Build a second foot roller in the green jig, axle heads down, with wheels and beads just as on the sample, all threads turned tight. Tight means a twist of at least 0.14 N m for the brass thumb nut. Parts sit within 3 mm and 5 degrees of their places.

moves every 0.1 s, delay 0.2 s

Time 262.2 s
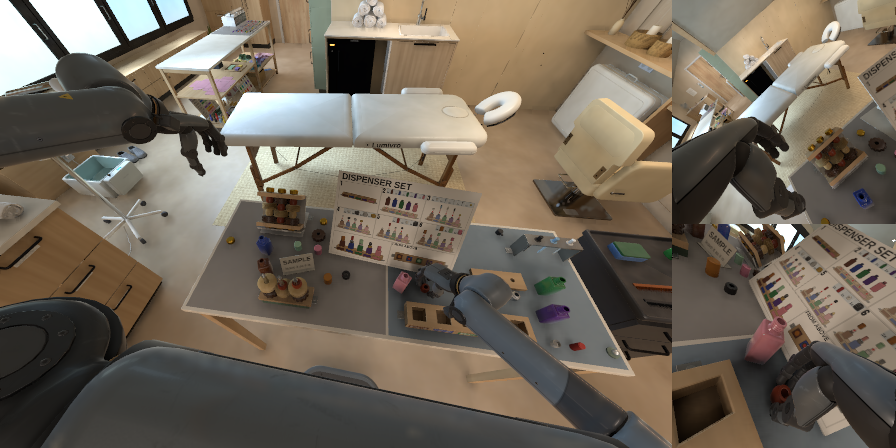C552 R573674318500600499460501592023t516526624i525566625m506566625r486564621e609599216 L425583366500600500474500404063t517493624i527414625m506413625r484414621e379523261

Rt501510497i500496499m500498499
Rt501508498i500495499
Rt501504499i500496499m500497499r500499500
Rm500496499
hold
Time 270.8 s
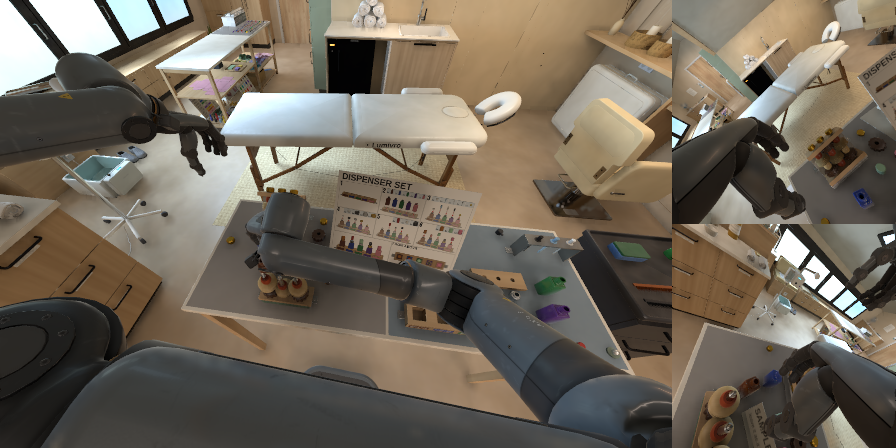C552 R462619335504600503428500569061t516508623i527586624m506585624r484586621e560596287 L425583366500600500474500404063t517493624i527414625m506413625r484414621e379523261

R524482541503506497500e511476515
R525488542503506497500
R526494543502506497500
R526500543502506497500
R525506541503506498500
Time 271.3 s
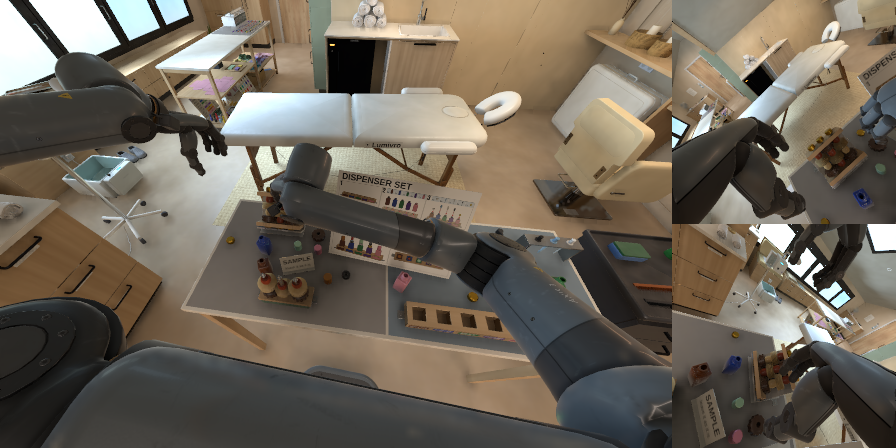C552 R475612355509599507435501576062t516507623i527586624m506586624r484586621e565584294 L425583366500600500474500404063t517493624i527414625m506413625r484414621e379523261

R521512535503505498500
R518518528502504498500
R512524519502503498500
R507530512
R504535506
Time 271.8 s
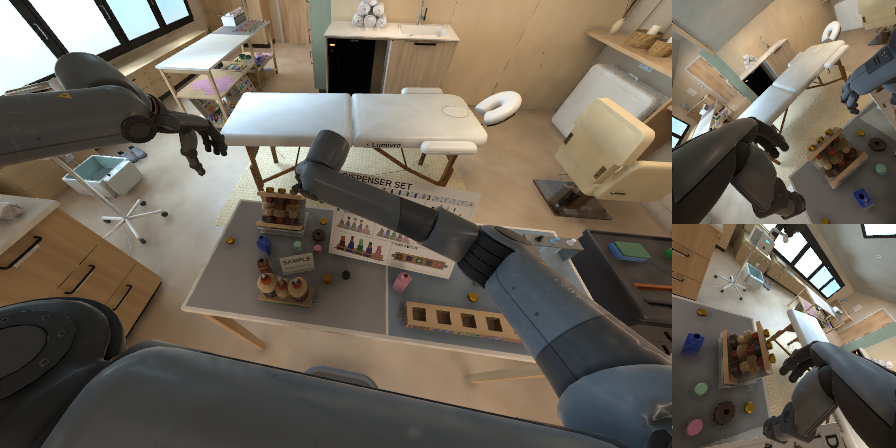C552 R486620373514599509442501581062t516507623i527586624m506586624r484586621e565583295 L425583366500600500474500404063t517493624i527414625m506413625r484414621e379523261

R502537502e498510494
R500539500e496511494
R500539499e494512493
R500540499e493513492
R500539500e491512493
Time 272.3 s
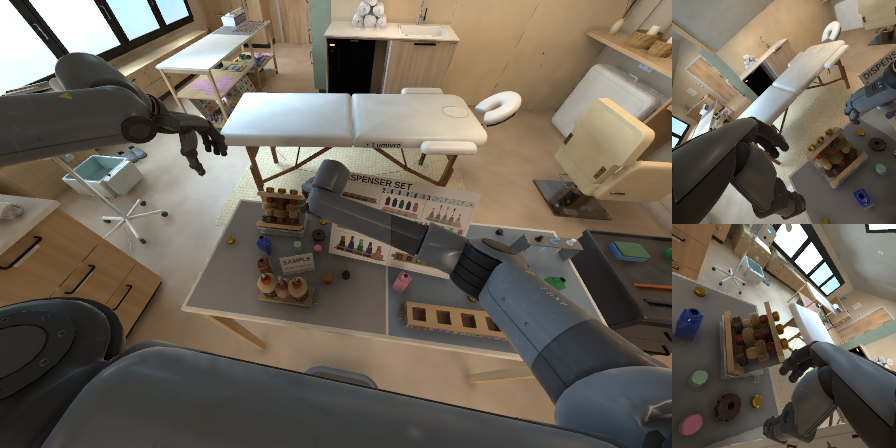C552 R487641374515598509442501582062t516507623i527586624m506586624r484586621e563589292 L425583366500600500474500404063t517493624i527414625m506413625r484414621e379523261

R501539499e490511493
R500536499e489510493
R500531499e490508494
R500521500
R501511500
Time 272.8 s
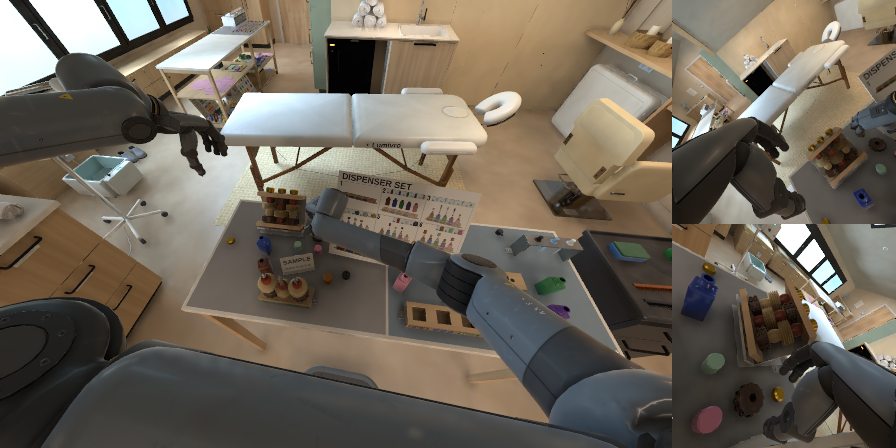C552 R487661374515598509442501582062t516507623i527586624m506586624r484586621e557594288 L425583366500600500474500404063t517493624i527414625m506413625r484414621e379523261

hold
hold
hold
R500500500
hold
hold
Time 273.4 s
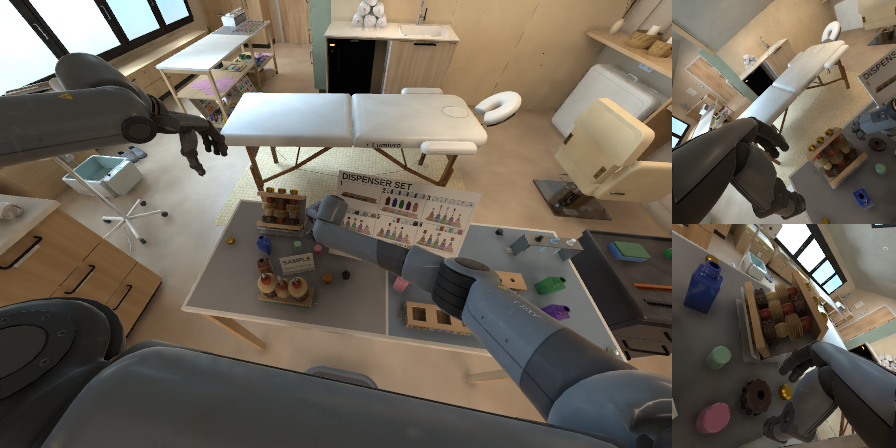C552 R487664374514598510442500582062t516507623i527586624m506586624r484586621e556595288 L425583366500600500474500404063t517493624i527414625m506413625r484414621e379523261

hold
R497505498
R494512495
R493518494
R494521496
R497517498
R499511499
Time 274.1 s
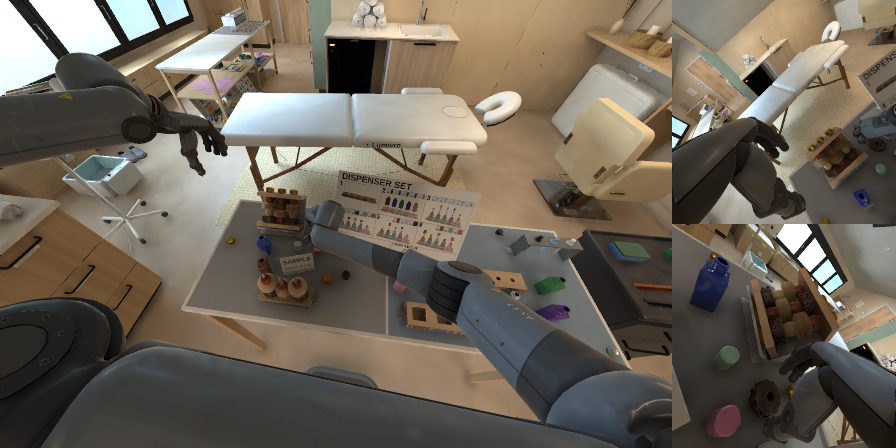C552 R485671372515598510442501582062t516507623i527586624m506586624r484586621e551597286 L425583366500600500474500404063t517493624i527414625m506413625r484414621e379523261

hold
R501501500
hold
Rt500507500i499494500m500495500r500495500
Rt500513500i499488500m500489500r501489500
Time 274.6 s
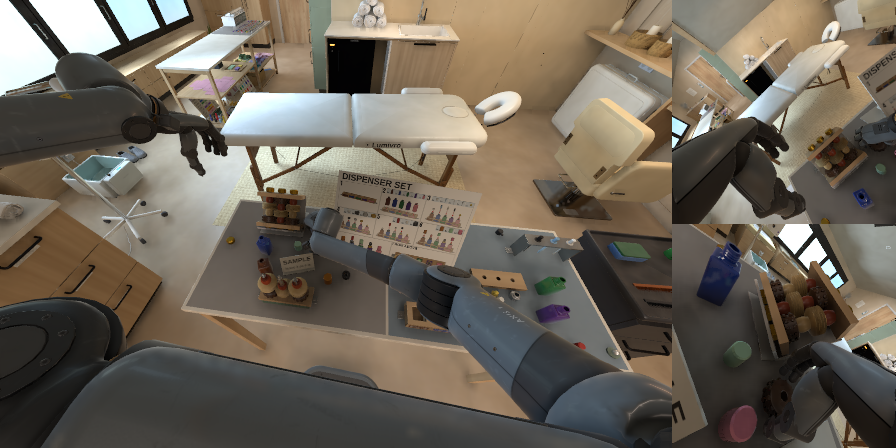C552 R484674372514598510442500582062t516507623i527586624m506586624r484586621e549597285 L425583366500600500474500404063t517493624i527414625m506413625r484414621e379523261

Ri499488500m500488500r501488500
Rt501504500i500499500m500499500r501494500
Rt501508500i500499500m500501500
Rt501514498i500496499m500500499
Rm500497499
